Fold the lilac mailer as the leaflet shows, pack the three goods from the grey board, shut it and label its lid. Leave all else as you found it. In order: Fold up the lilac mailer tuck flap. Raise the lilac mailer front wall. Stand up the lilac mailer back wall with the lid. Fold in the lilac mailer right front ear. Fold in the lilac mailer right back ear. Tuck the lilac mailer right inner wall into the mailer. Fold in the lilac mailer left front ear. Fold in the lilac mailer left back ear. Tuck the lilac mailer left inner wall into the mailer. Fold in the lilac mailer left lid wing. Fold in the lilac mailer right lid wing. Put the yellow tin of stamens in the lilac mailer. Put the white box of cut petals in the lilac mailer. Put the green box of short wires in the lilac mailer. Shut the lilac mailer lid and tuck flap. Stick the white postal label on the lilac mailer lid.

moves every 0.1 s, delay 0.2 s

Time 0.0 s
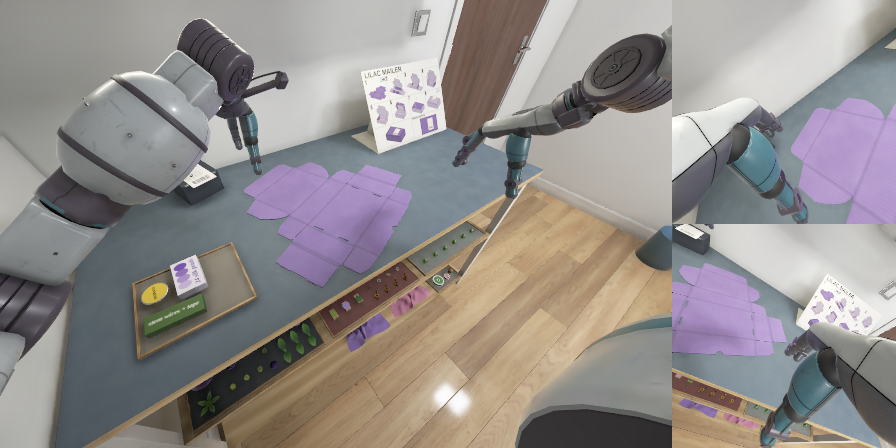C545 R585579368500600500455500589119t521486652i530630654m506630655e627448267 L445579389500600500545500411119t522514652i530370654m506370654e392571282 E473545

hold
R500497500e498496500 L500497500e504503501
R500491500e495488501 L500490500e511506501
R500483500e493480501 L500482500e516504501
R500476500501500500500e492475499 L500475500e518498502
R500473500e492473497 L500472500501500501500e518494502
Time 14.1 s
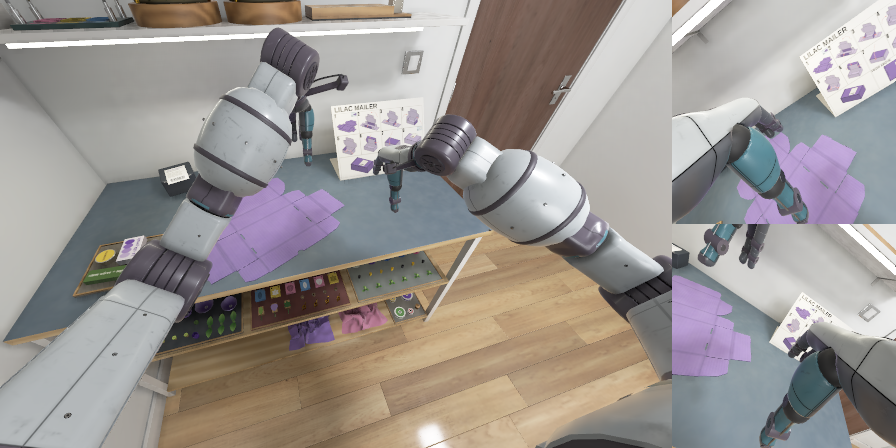C545 R543604386496599517481483597086t521486652i522630653m508554593e639594289 L486583407500600500520500402119t522514652i530370654m506370654e429593310 E488545

hold
hold
hold
hold
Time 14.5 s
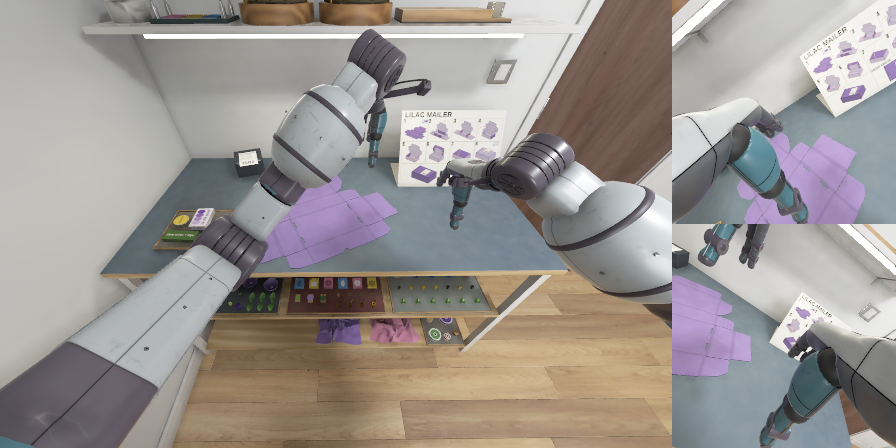C545 R575604373500599517501483599086t521486652i522630653m508554593e649594258 L524583406500600500499500400119t522514652i530370654m506370654e448593323 E500545

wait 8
R496502509501498500500t500502501i500498501 L492504499501499500500t500499500i500501500m500501500e486500500
R490505519502497500500t500504501i500496501 L482508498503497501500t500495501i500503501m500502500e469498500
R483508530503495501500 L470513498504496501500t500499500i500501500m500501500e452495500
R479509538504493501500i500496501 L462517497504495501500t500498501i500503501m500504500e442493497
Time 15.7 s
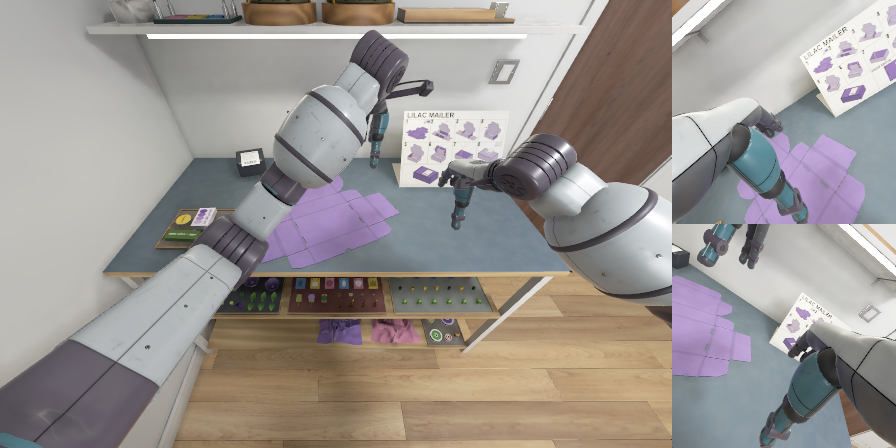C545 R575604375500598518500482598085t521486652i522629653m508554593e648595259 L523583406500600501500501400119t522513652i530371654m506370654e446593323 E500545

R478511541504493501500t500503501i500497501 L458519496505494500500t500496501m500501500e447501491
R479510541505493501500i500496501 L459519495505494500500t500488503i500506502m500503501e458511486
R479511541505492501500t500504500 L461520495504494501500t500495500i500503500m500502500
R479511542505492501500i500496500 L461519496505494501500t499497500i500503500m500505500
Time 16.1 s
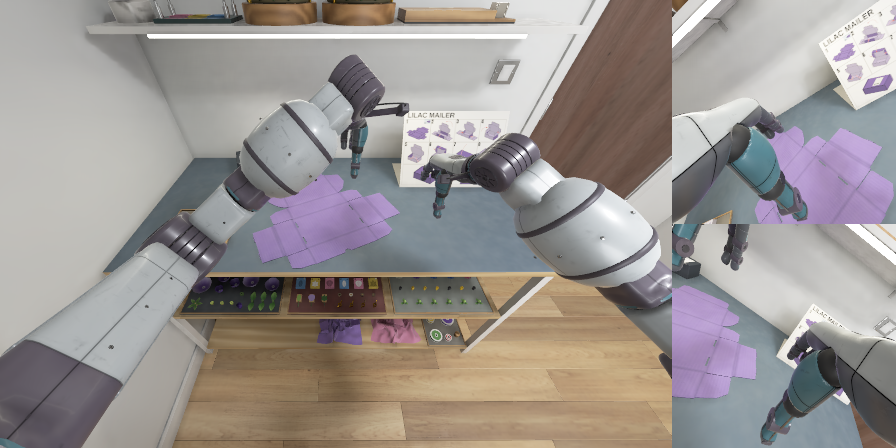C545 R567608390497598522492478597079t522490653i522624654m508554593e640600268 L509590405498600508507509401116t522510653i530374655m506373654e424591321 E500545

R479511542506493501500t500503500i500497500 L461518496505495501500i500500499
R478511541506493501500t500504500i500496500 L460520495505495502500t500498499i500498498m500505500
R478511541505493501500t500505500i500496500 L460519495505494502500i500500498m500505500e468511480
R479510542505493501500i500496500 L461519496505494502500t500497500i500501498m500505500e468509479
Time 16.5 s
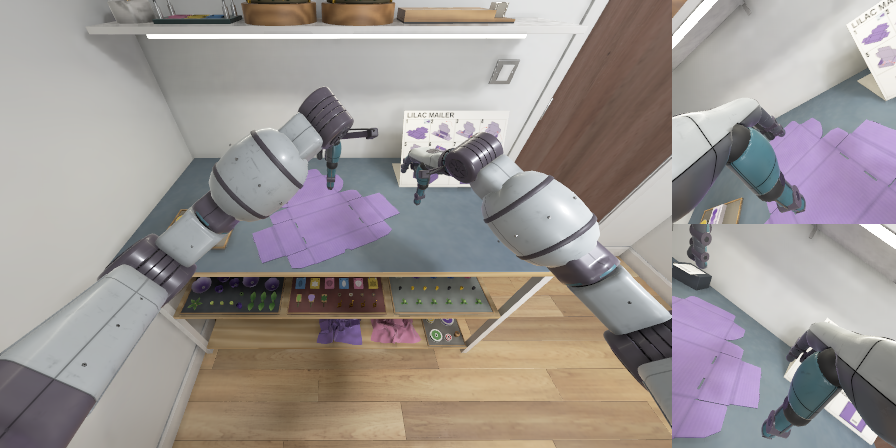C545 R556614410492596528480471594071t522495653i522619655m508554593e626605282 L489599403495598517516517403103t521504654i530382657m506377655e406600311 E500545

R479511542506493501500t499503500i499496500 L461519496505494501500t500496500i500490497m500505500e470509477
R480511542506493502500t499504500i499496500 L461520496505494501500t500495500m500505500e471510476
R479512541505492502500t500504500i500496500 L460519495506494501500m500505500e471509476
R479512541505493501500i500496500 L461519495506494502500t500496500m500505500e472508475
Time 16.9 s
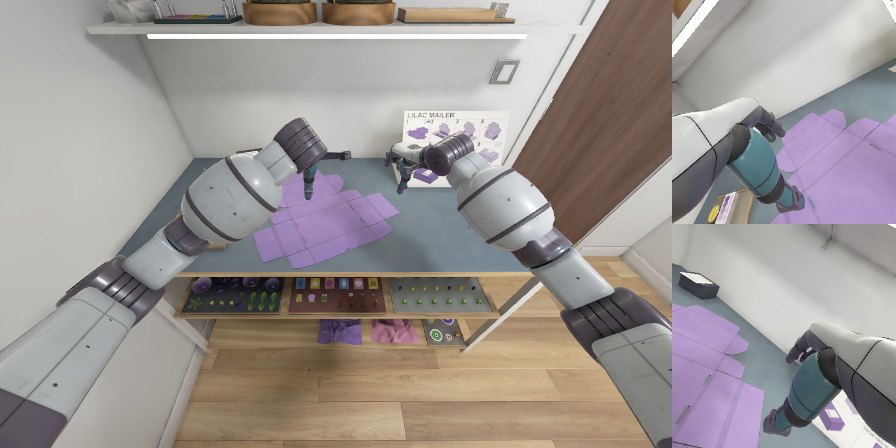C545 R548617427488594532471466589064t522500653i522614655m508554593e618605290 L474606402492597523523524406098t522500653i530381655m506383655e396603304 E500545

R479515542505494501500t500503500i500497500 L461519496505494502500t500496500m500505500e474506475
R479522542504495501500t500504500 L461520496505494501500t500495500m500505500e475506474
R481531540503497500500t500502500i500498500 L461520496505494501500t500496500m500505500e476506474
R483534536t500511500i501488500m500500497 L461520497505494502500t499496500m500505500e477504475
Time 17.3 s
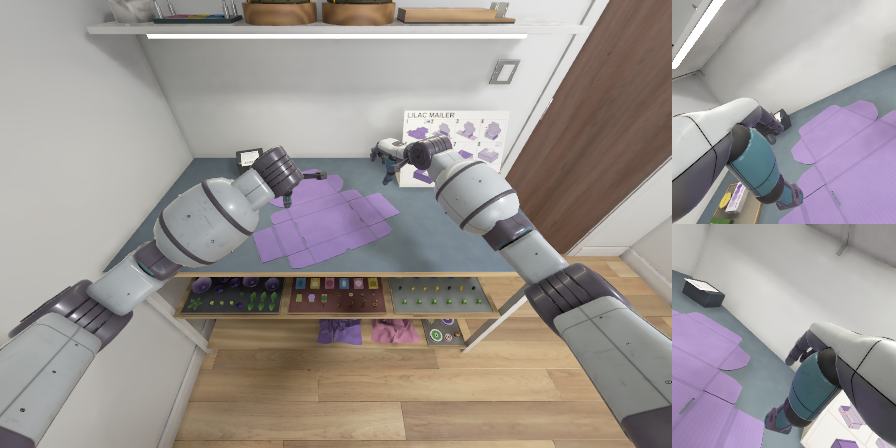C545 R539623445483592536463460584057t521504654i521609655m508554593e605602302 L457614400487594530531533411094t522495653i530372654m506389655e383607293 E500545

R487531527t500501500i500499500m500500499 L461524502505495502500t499496500m500504500e480503476
R491523519t500507500i500495500m500500499 L464530509504496501500t500498500i500504501m500501500e485504479
R496511510t500496500i500507500m500500501 L471535519503497500500t501489500i500511503m500503500e495505489
R500503503m500500501 L479536527t500499500i500505501m500501500
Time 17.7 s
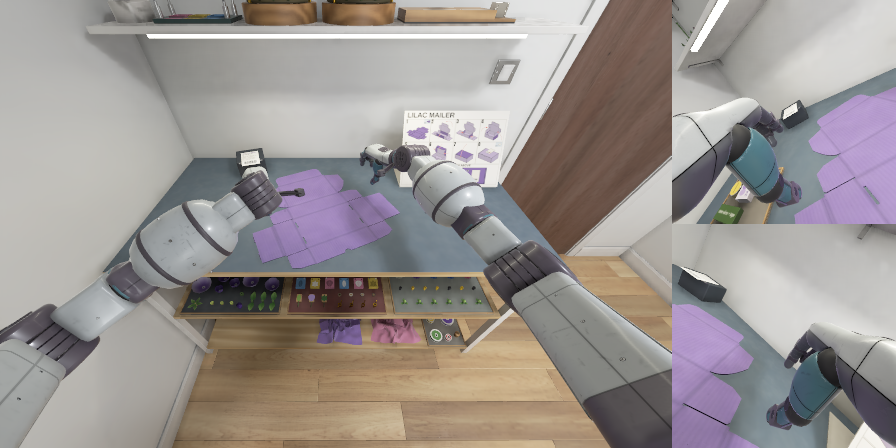C545 R531638461481591537460458582048t521511654i522603655m508554592e586599313 L437625400482591537538541417085t521489653i530372654m506395655e372609280 E500545

Ri500505500 L487531525i500505500
L492522518i500504499
R500500500 L496511509i500508499
Li500509499
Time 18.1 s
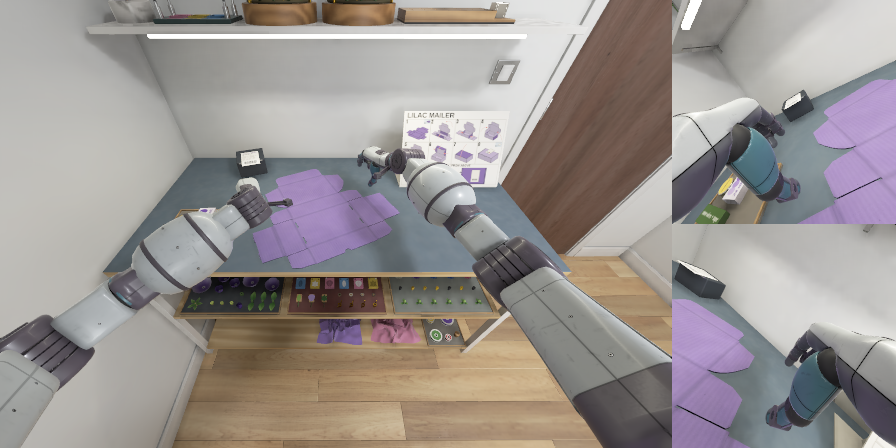C545 R530640462482591538460458582053t521508654i522608655m508554593e585599313 L429639410482591537540542418077t521487653i530381655m506397655e374612280 E500545

L501500500i500509500
Li500503500
Lt501487499i500505500m500504499
Lt500499500i501500500m499500500
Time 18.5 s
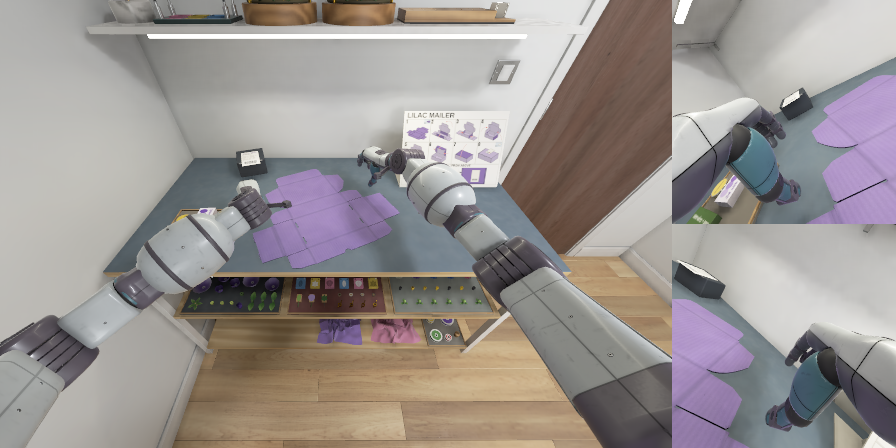C545 R530639462482591538460458582053t522508654i522608655m508554593e585599313 L428641412482591538540542418073t521488653i529392655m506397655e375612280 E500545

Lt500502500i500503500m500499500
L501499500i500503500
Lm500499500
hold
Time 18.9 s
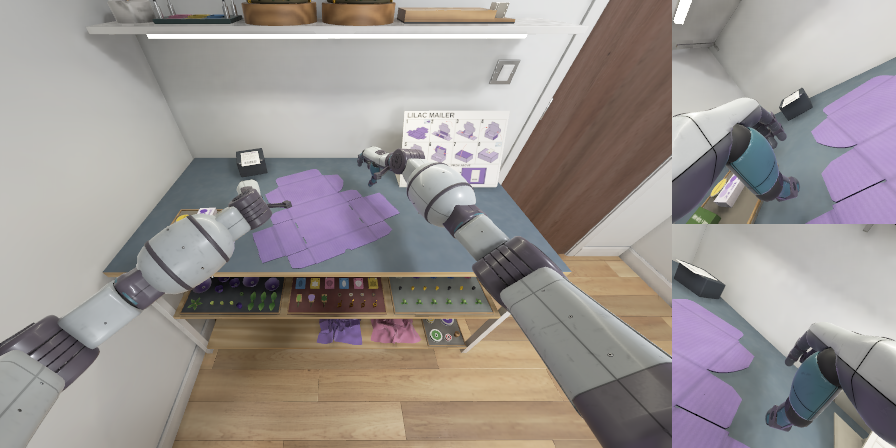C545 R530640462482591538460458582053t522508654i522608655m508554593e585599313 L428641412482591538540542418068t521484653i530393655m506397654e375612280 E500545

hold
R500503500 L500503500
R500506500 L500506501
R500510500 L500510501
R500512501 L500512500
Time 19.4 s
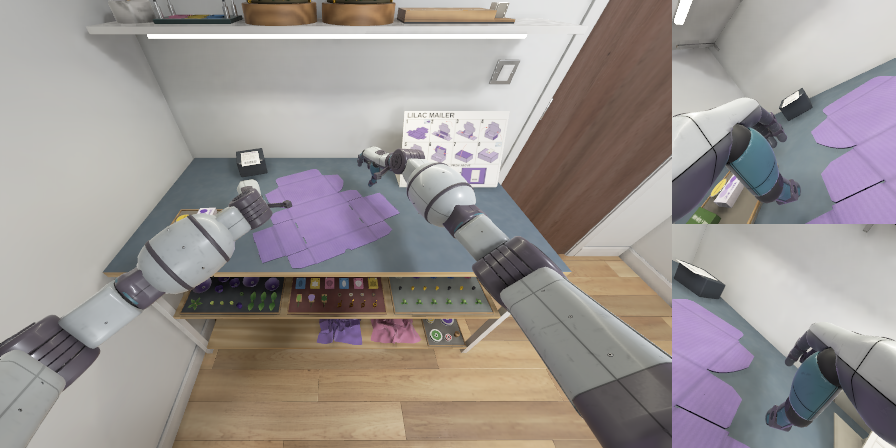C545 R530640462482591538460458582053t522508654i522608655m508554593e585599313 L429642412482591538540542418070t521487653i530396655m506396654e375612280 E500545

R499514501 L499514500e500502498
R499513500 L499513501e500501499
R500510500 L499510501
R500507500 L500508500
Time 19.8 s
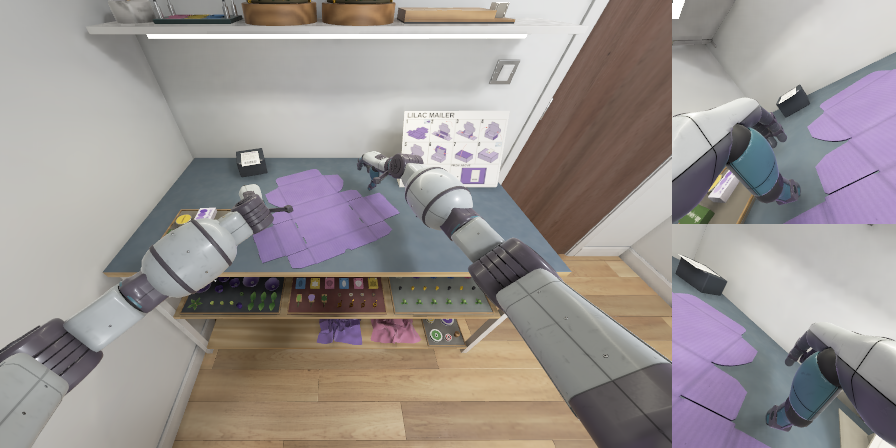C545 R530646462482591538460458582053t522508654i522608655m508554593e583601313 L428647412482591538540542418070t521487653i530396655m506396654e375614279 E500545

hold
hold
R499505502 L499507502t501504500
Rt500497499 Lt501505501
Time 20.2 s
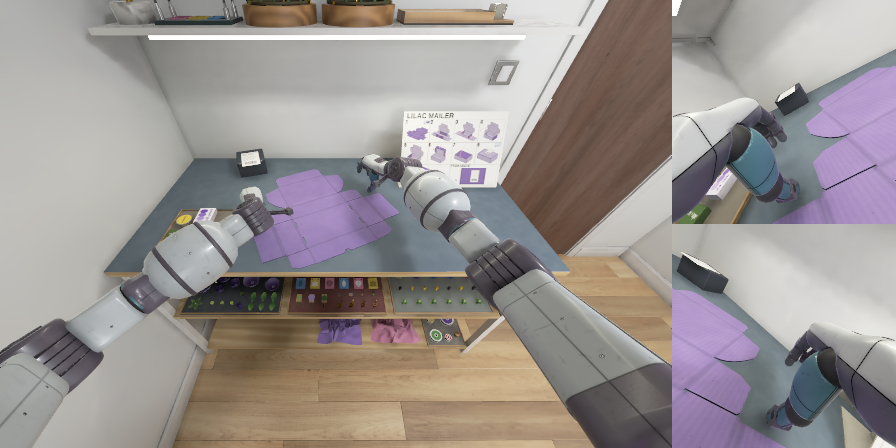C545 R530647463482591538460458582052t521509654i522608655m508554593e582601314 L429648413482591538540542418067t521484653i530396655m506396654e376614280 E500545

Lt501506501
R500505500 L500505500
R501505498t501497500 L500505498t501507500
R503504495t501496500 L502504496t501509500
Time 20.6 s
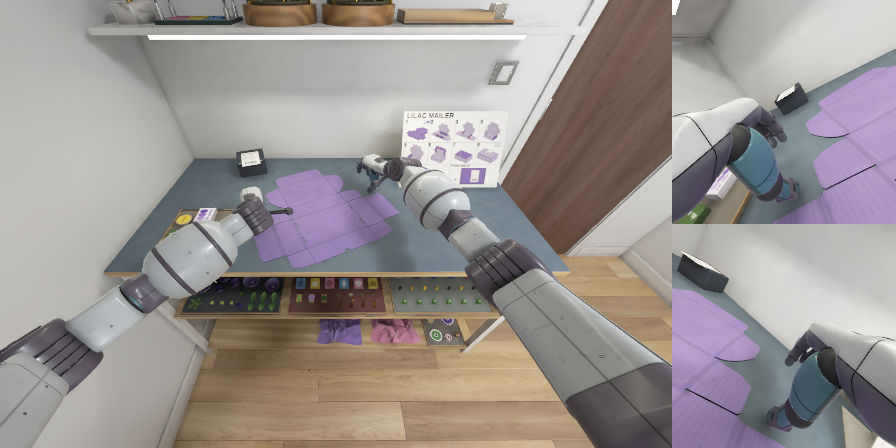C545 R530647463482591538460458582052t521509653i522608655m508554593e582601314 L429648412483591537540541418067t521484653i530396655m506396654e376614280 E500545

R505504490 L504504493t501510500
R510504478500503501500t501493500 L507504490501503501500t500511500
R515504465500506501500 L508504489500507501500t500512500
R516504459500508500500t501492500 L510504489500508501500
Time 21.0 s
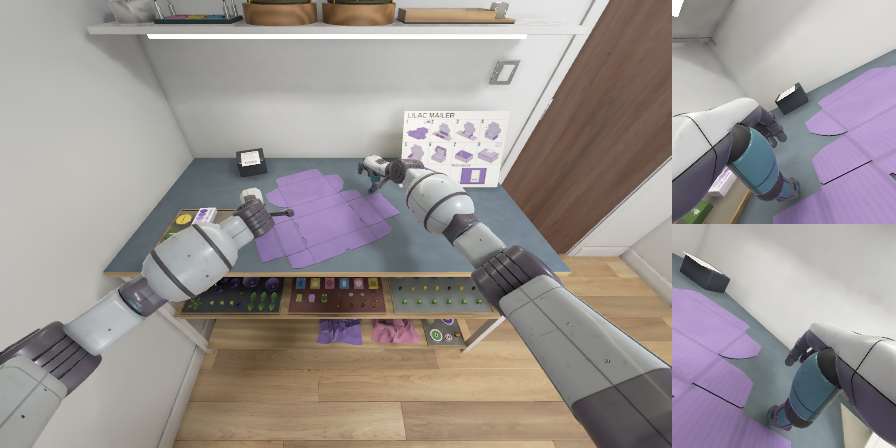C545 R532647459482591538461458582050t521511653i522608655m508554593e586603311 L430648410482591538539542418066t522483653i530396655m506396654e375614278 E500545

R516504458500508500500t500492500 L509505490500508500500t499513500
R516504459500508500500t500492500 L509505491500509500500
R516505460500508500500t500492500 L509505490500509500500t499512499
R516505460500508500500 L509506489500508500500t500512499e489495492
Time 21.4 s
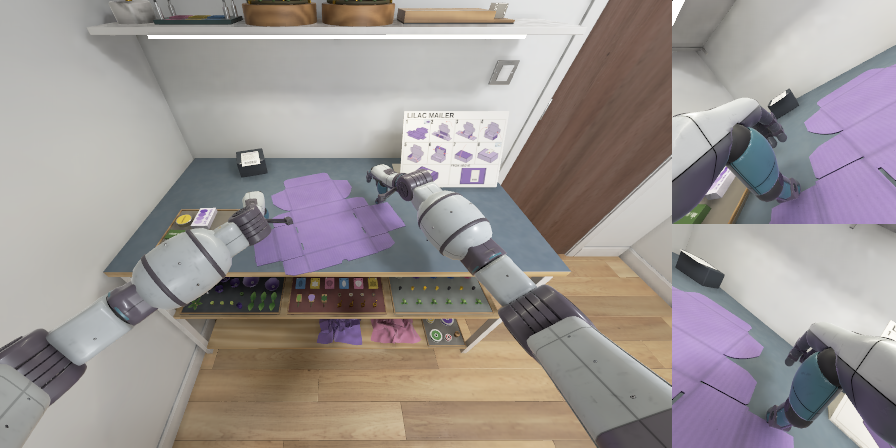C545 R539647442487591540471458586052t522509653i522608655m508554593e598615296 L434648406487591540529542414069t522486654i530396655m506396654e371614275 E500545

R516505459500508500500 L509506489500508500500t500512499
R517505459500508500500t499492500 L509506490500508500500
R517505459500508500500 L509506490500508500500
R516506460500509500500t499492500 L509506490500509500500
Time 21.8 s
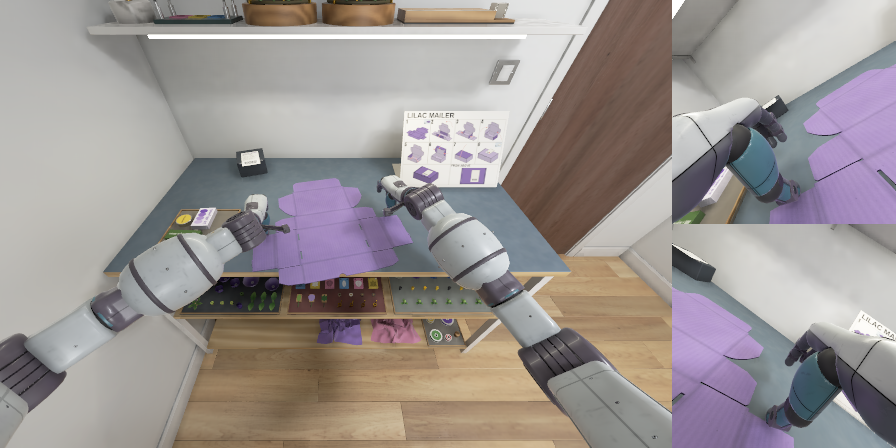C545 R546647424491591541481458589052t522509653i522608655m508554593e605626280 L438648401492591541519542411070t521487653i530396655m506396654e367611272 E500545

R517506460500509499500e509516461 L509506490500509500500
R516506459500508499500t499491499e510514461 L509506490500508500500
R516506461500508499500e508513462 L509506490500508500500
R514506468500507499500t499490499 L508506492500507500500
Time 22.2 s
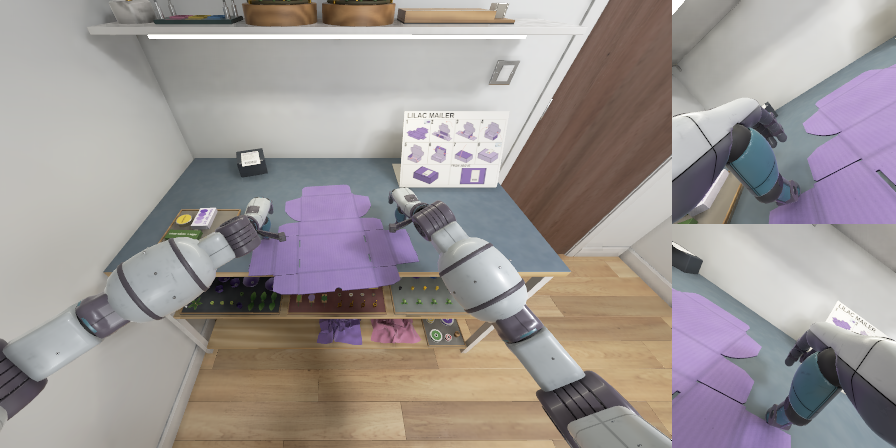C545 R554647405497591542494458590052t522509654i522608655m508554593e610635259 L442648397497591542506542410071t520487653i530396655m506396654e362608269 E500545

R510503477500505499500t498489499 L506504495501505500500t502511500
R505495489 L503495499
R501485501t499495499 L502485502500502500500
R495476513496500500500t500503500i500499500 L507477506499506501500t501504500
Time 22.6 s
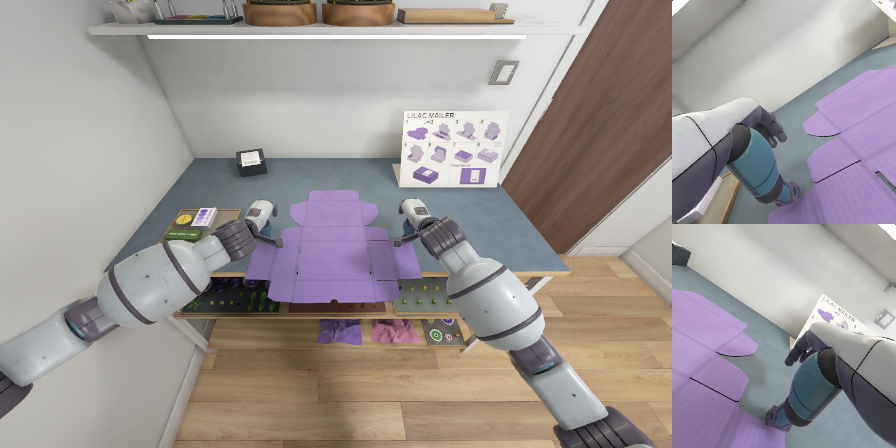C545 R558647395500591542500458591055t522506654i522608655m508554593e612637251 L444647394500591542499542409073t520490653i530396655m506396654e360607267 E500545

R488474520492500500500t501515501i501491500m500500497 L513478508497511503500t500493501e495478517
R483483526490500500500t501503501i500500499m500500501 L517489509496515503500t499491500
R481494528488500500500t500503500i499499500m500500501 L518499508496517503500t499492500
R480498529487500500500t500502499i499498495 L519503507495517503500
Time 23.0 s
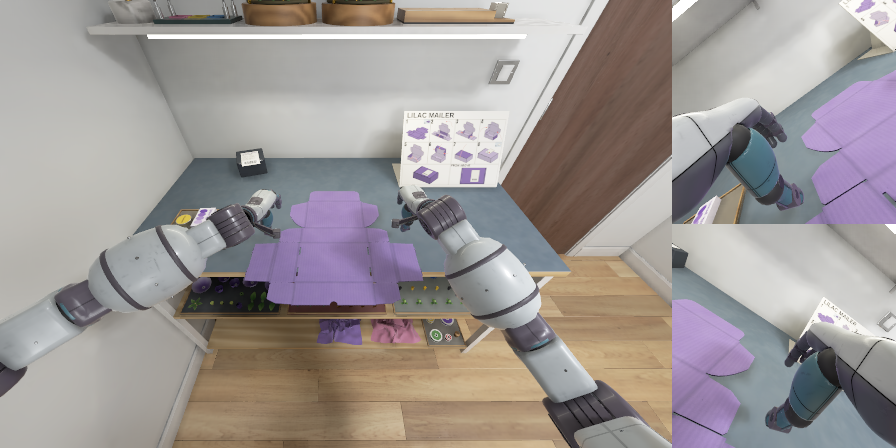C545 R555637400500593536501465593049t521509654i522604655m508555591e610634260 L448639397502592540488540409077t522494653i530396655m506396654e358601271 E500545

R480498529488500499500i500495493 L519503506495517503500t500498500
R480499528488500499500t500503498i501495492 L519503506496518503500
R480500528488500500500t500504494i501497493 L518503506496518503500
R480499529488501500500t500505492i501497494 L517503506495517503500
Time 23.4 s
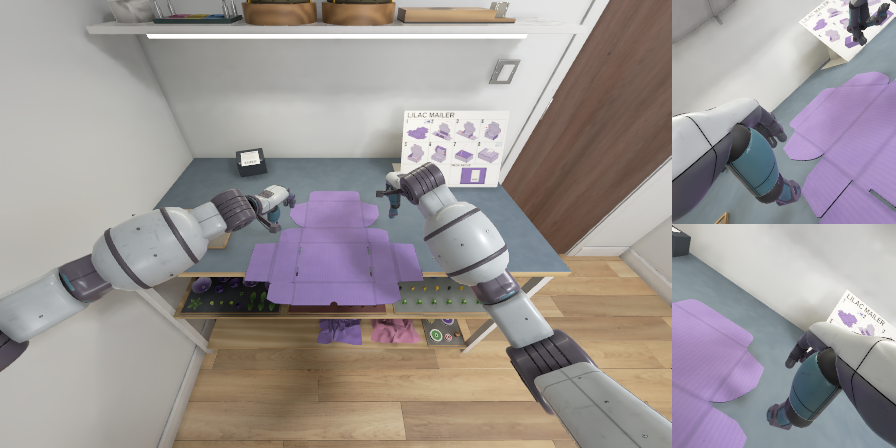C545 R545637413500599515500485599044t522512653i522600648m508554593e597626285 L458640399506594532460532414071t521488653i530397655m506396654e359592281 E500545

R480499529488501500500i501496493 L517504506495517503500e507476524
R480499529488500500500t501503493 L518504506495518503500
R480500529489500500500t502505491i501497494 L518503507495518503500
R475503530490500500500t502505491 L518503506495517503500
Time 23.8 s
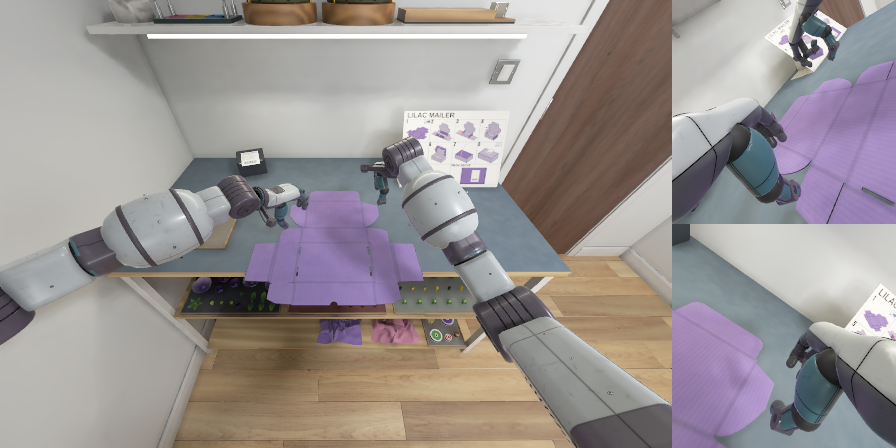C545 R536637425500600496501504600036t522518644i523595640m508554593e583615302 L466642402508597524437524426071t521488653i530397655m506396654e363583291 E500545

R469507531491500500500t501505494i500499499 L518502506495517504500
R464513530t500505500i501494498m500500497 L518503507495517504500
R463518527499500499500t500500499i500500499m501500500 L518503507495517503500
R463521524t500500501i500499499m500499500 L519503506496517503500
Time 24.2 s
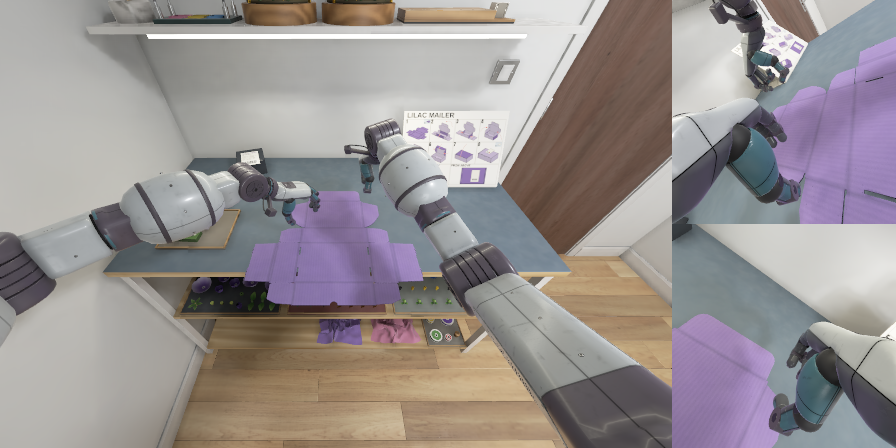C545 R525638436499598482500518598030t524524636i524593637m508554593e570604314 L472643404507598517421516441071t521488653i530397655m506396654e368578298 E500545

R463519524t501498497i500503500m500500502 L519502506496517504500e528498522
R469517520 L519503506496517504500e531498523
R478512514i500501500e477479508 L520503507496517504500
R490507507t500500499e492491504 L521504506495516504500
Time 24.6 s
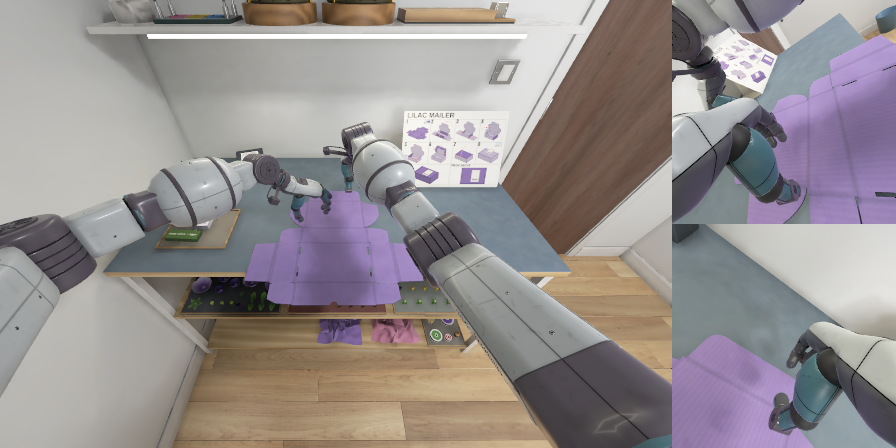C545 R509647446500598480500520598029t524524635i525592635m509554593e550592323 L480644406505599509408508462071t521488653i530397655m506396654e379577308 E500545

R498503503e501501500 L521503507495516504500
R501500501502500501500e503503499 L517502506497513503500
Re502503498 L512502503498509503500
L505501502499505502500
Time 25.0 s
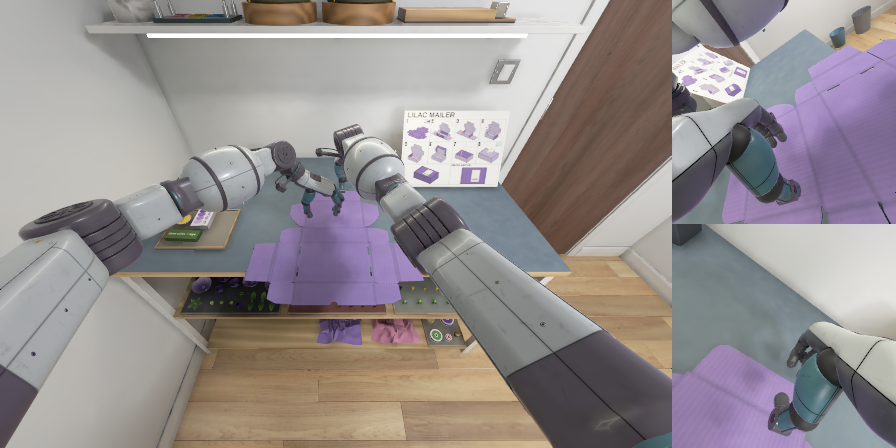C545 R505649449500598482500518598029t525524633i525593635m508555593e543585325 L490646409501600501401502488071t521488653i530397655m506396654e398577318 E500545

hold
L499501500
hold
R500501500
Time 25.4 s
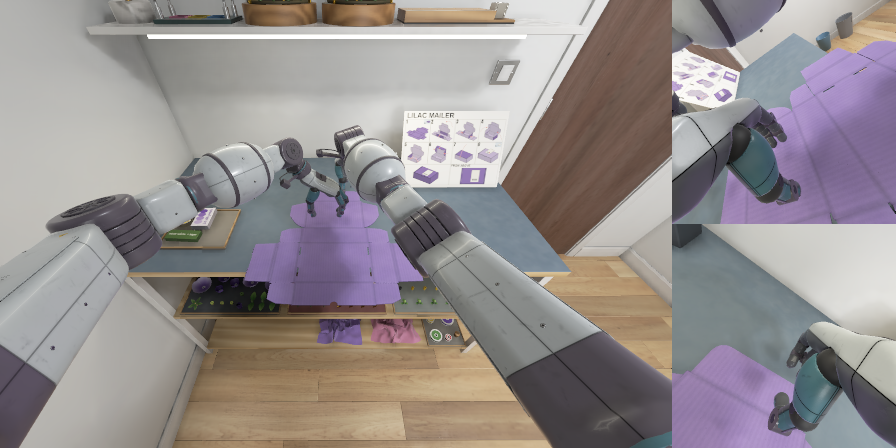C545 R505649449500598483500517598029t525524633i525593635m508555593e544586325 L491646409500600500400500492071t521488653i530397655m506396654e402577320 E500545

hold
hold
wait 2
R499503500 L499503499
R498505500 L498505499
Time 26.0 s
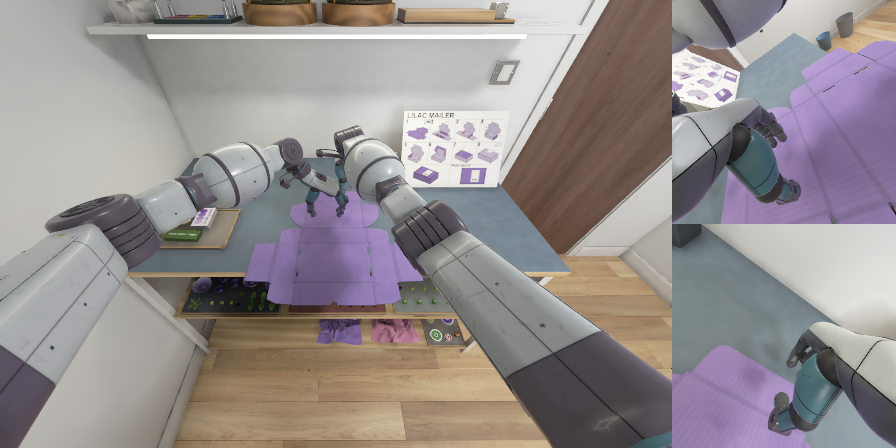C545 R505649449500598483500517598029t525524633i525593635m508555593e544586325 L491646409500600500400500492071t521488653i530397655m506396654e401577320 E500545

R497509500 L496508500
R496511500e497498501 L496509501
R496512500e497497502 L496510500
R497511500e497497502 L496509500
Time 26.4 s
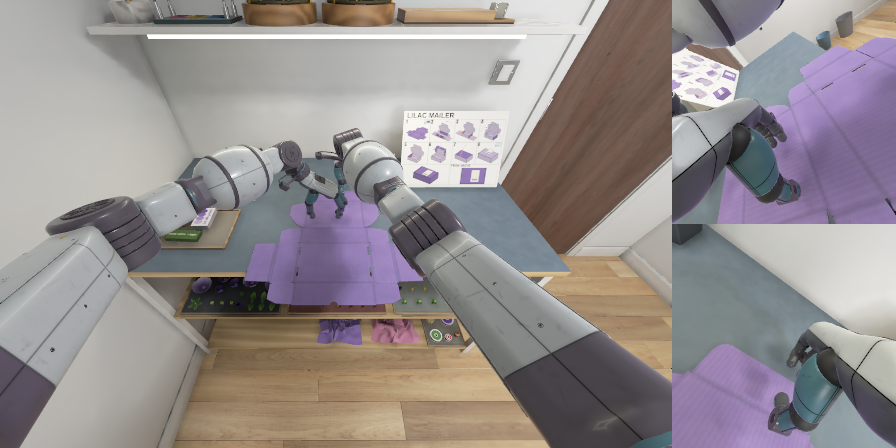C545 R504653449500598483500517598029t525524633i525593635m508555593e542585325 L490649409500600500400500492071t521488653i530397655m506396654e401579320 E500545

R497508500e496497501 L497507500
R497506500e497497501 L498506500
R499504500e499498501
Re501500500
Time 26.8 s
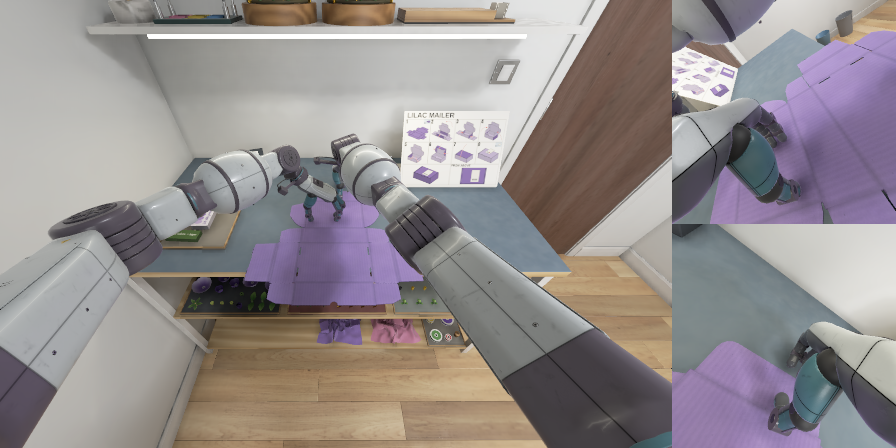C545 R502656449500598483500517598029t525524633i525592635m508555593e540583326 L488652409500600500400500492071t521488653i530396655m506396654e401580319 E500545

hold
hold
R500502498 L499502500
R500502496
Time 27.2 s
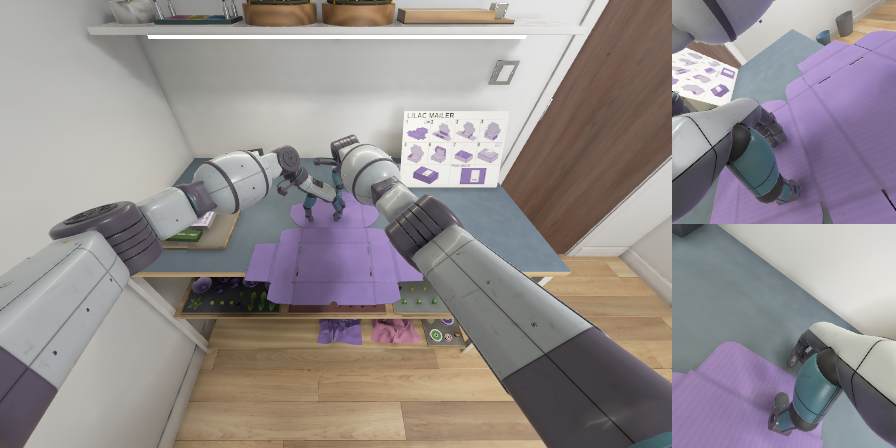C545 R503657450500599483500517599029t525524633i525592635m508555593e541583326 L488652409500600500400500492071t521488653i530396655m506396654e401580319 E500545

R500502494 L499501500
R500502492 Li501501500
R500502492i499501501 L500501500
R501502494
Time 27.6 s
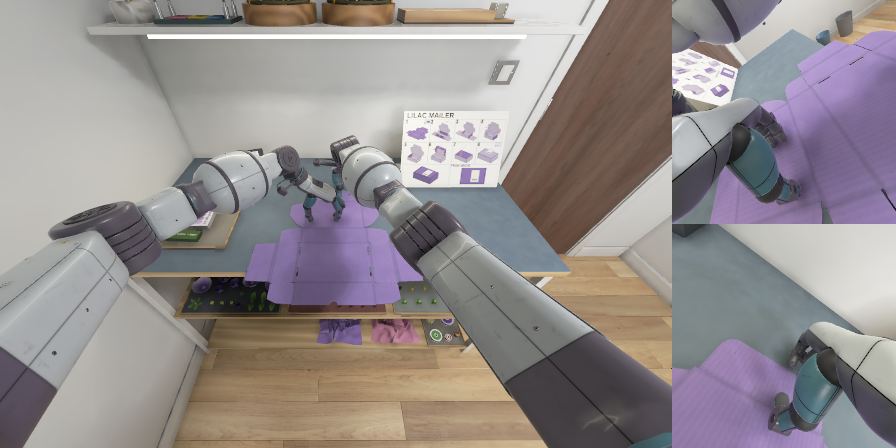C545 R502657447500599483501517599029t525524633i525592635m508555593e545588324 L488652409500600500400500492071t521487653i530396655m506396654e401580319 E500545

L500503500i500501500
L500507500i500501500
R500503499 L500511500
L499516500i499501500
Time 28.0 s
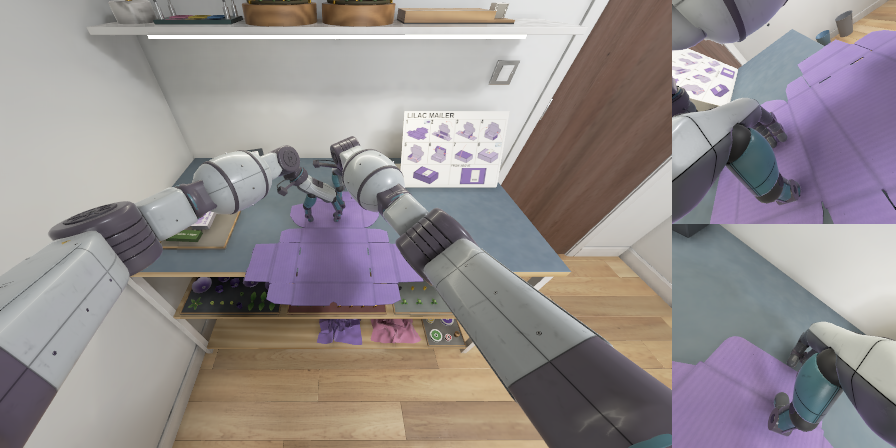C545 R502656446500599483500517599030t524524633i524594635m508555593e547590324 L488652409500600500400500492071t521488653i531397655m506396654e401580319 E500545

Ri500498500 L499519500
Ri500497500 L499522500
Ri501496500
R501505500i501495499 Lt500498501m501499501
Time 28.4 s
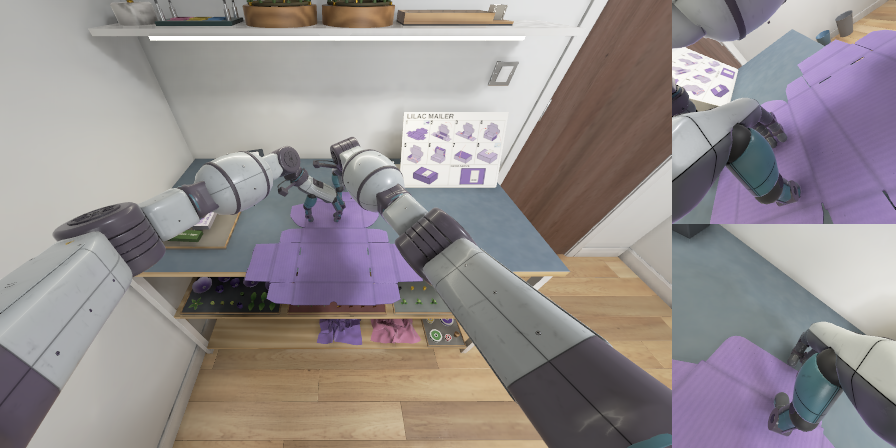C545 R502656447500599484500516599031t525524633i524596636m508555593e546590325 L489653410500600500400500492071t521489653i530398654m506397654e402581321 E500545

R501505498i501494499 Lt500497501
R500505496i500493499 Li499499501
R500506496i501491499 Lm500498501
R500506497i501488498 Lt500496500
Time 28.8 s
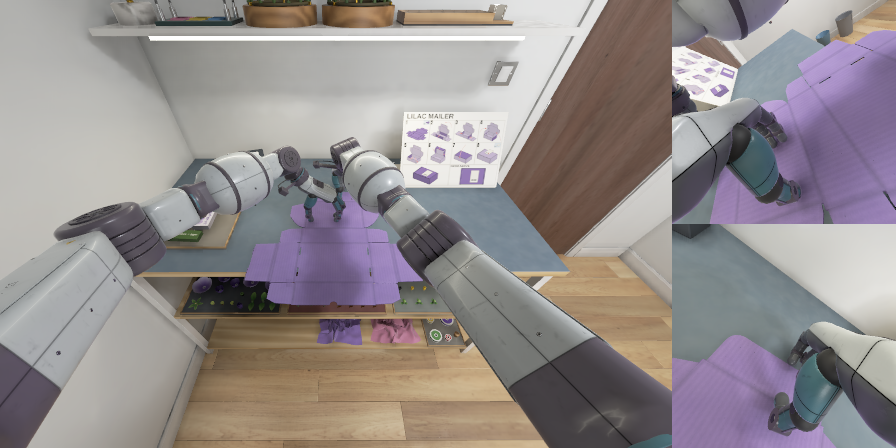C545 R502656446500599484500516599032t525524633i524598636m508555593e547591324 L489652410500600500400500492071t521489653i530398654m506398654e402581321 E500545

R501505498i501486498 Li499498500
R501503499i502485497 Lm500498501
R500500500i502483497 Lt501496500i499498500m500497501
R500497501i502482496
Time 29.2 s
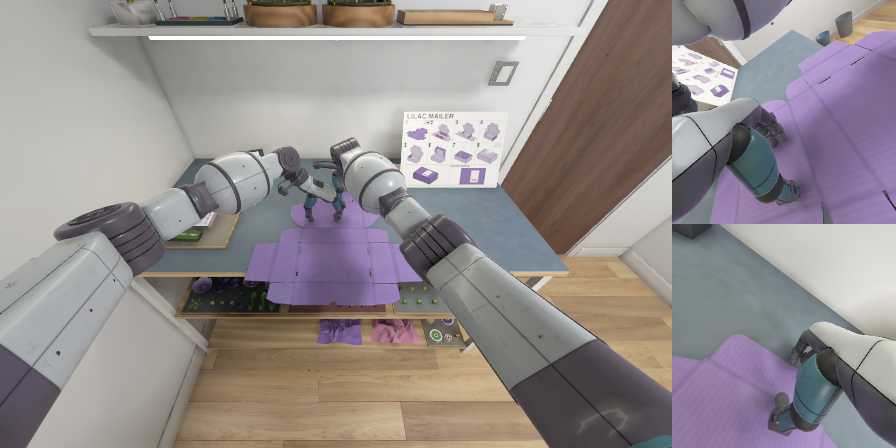C545 R503656445500599484500516599033t525524633i523600637m508555593e549593323 L489652410500600500400500492071t521489653i530398655m506397654e402581321 E500545

R499495501i502481495 Lt501495500
R499494500i502481495 Li498497501
R499494498i503481494
R499493495
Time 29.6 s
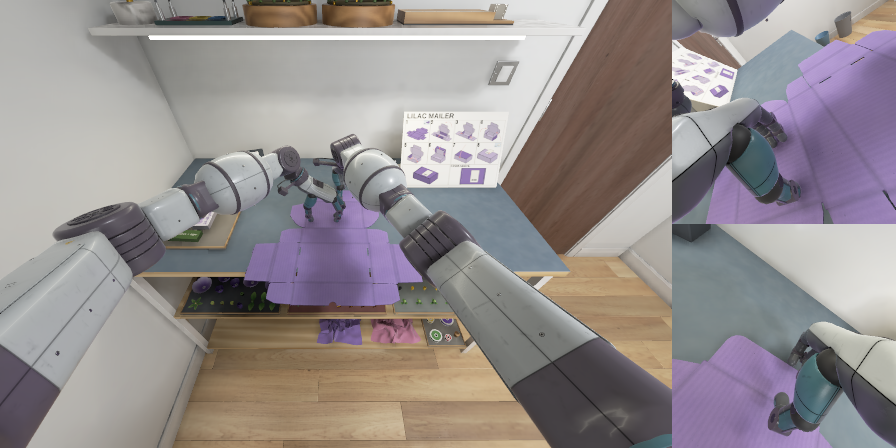C545 R503653445500599484500516599031t525524633i524597637m508555593e549591324 L489652410500600500400500493071t521488653i530397654m506397654e402581320 E500545

R499492492i503482494
R499492490i503482494 Lt500495501
R499493488i503482494
R498496487 Li497497500
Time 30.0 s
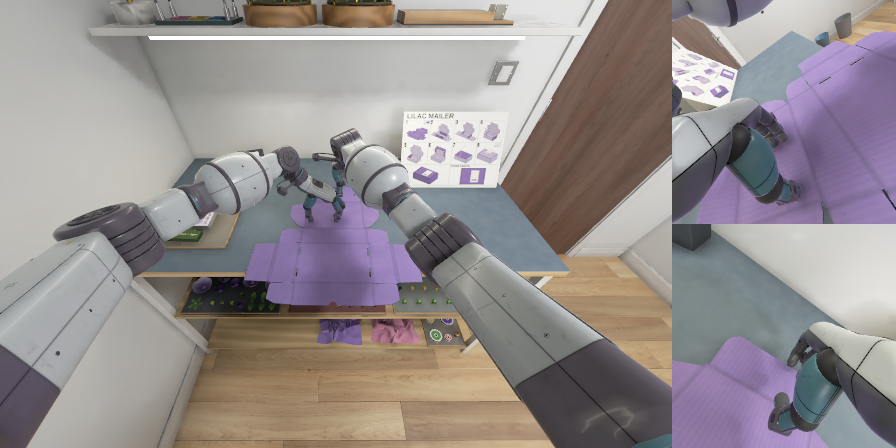C545 R503647444500599484501516599029t524524633i524593634m508555593e553593323 L488652410501600500400501493071t521488653i530397655m506396655e402581320 E500545

R498500489 L499523501
R500500496i499505503 Lt501495500
R500498509i498513505
R499504520i498514505 Li499498499
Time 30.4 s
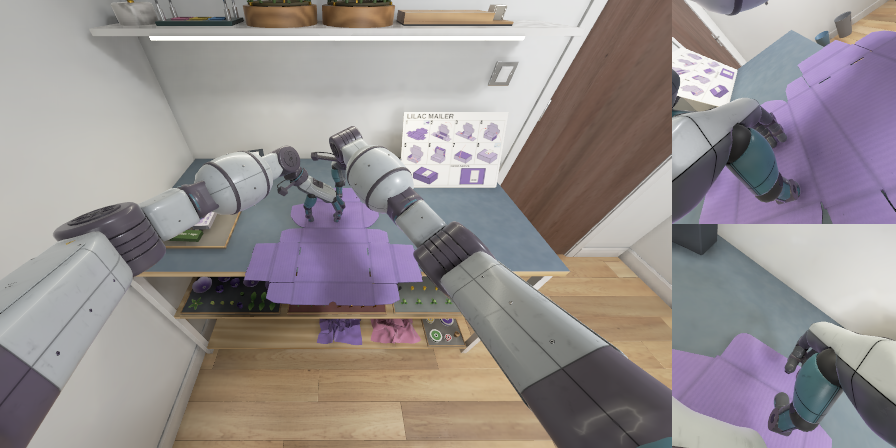C545 R503644439500599484501516599022t524524633i527578630m509555593e557596322 L488652410500600500400500493070t521487654i529396655m506396655e402581321 E500545

R499517527
R500530528 Lt501496500
R500532520 Lt501496500
R500526512
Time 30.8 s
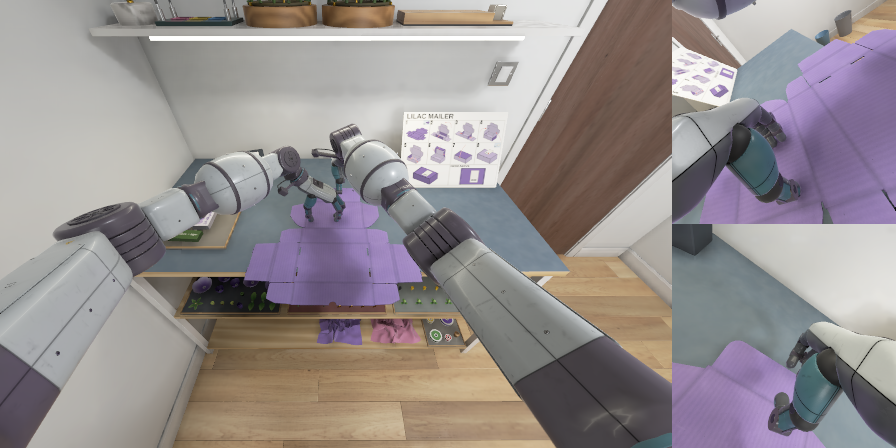C545 R502649447500598482500518598029t524524633i525592635m509555593e546587326 L488652410500600501400500492071t521488653i529396654m506396654e402581321 E500545

R501517506 Li500500501m499499501
R501508504
hold
Lm499499501
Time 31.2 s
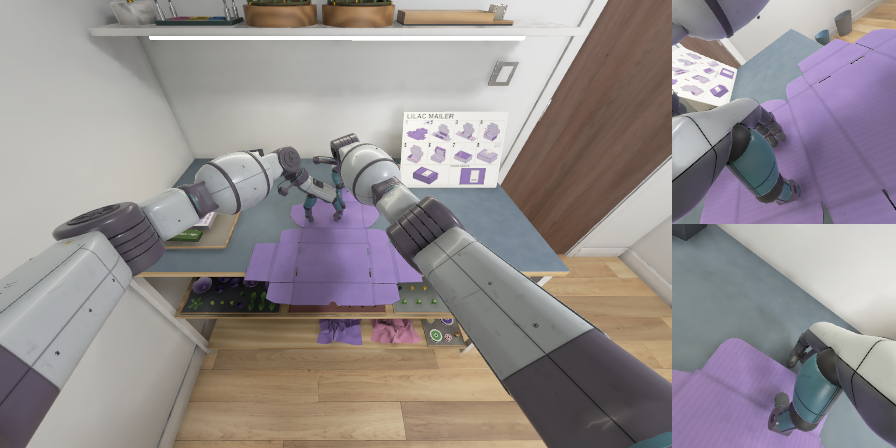C545 R502655449500598483500517598029t524524633i525592635m509555593e542585327 L488652410500600501400500493071t522488653i529396654m506396654e402581321 E500545

Li501500500
Lm499499501
R500505501 Lt501495500
R501507497499501500500 Lt501495501i501501501
R502505492499498500500
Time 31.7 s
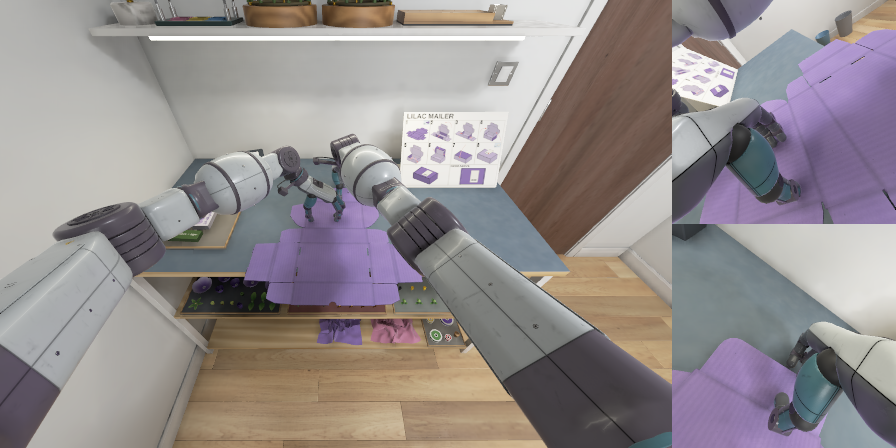C545 R502655449500599483500517599029t524524633i525592635m509555593e542586326 L488652410500600501400500492071t522488653i529396654m506396654e402581321 E500545

R504497487499493500500 Li501501501
R508492485499488500500 Lt500495500
R510491486499484500500e533513494 Lt500497500i501500500m499500501
R511492488499481500500e530508496 Lt500495500i500503500m500502500
